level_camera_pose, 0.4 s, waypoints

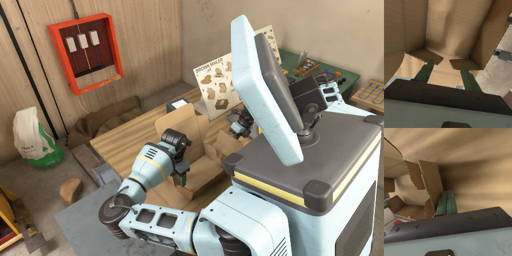R 173 844 893, -41 90 -15, 67 41 62, 0. L -71 822 676, 0 100 0, 67 0 -74, 65. Base. Camera 1760, -1 64 77, 100 1 0
R543711473459590485567541562000 L482705419500600500567500426065 B500500500

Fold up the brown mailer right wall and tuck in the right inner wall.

R543711474459590485567541562005 L483711420499600502567502426039
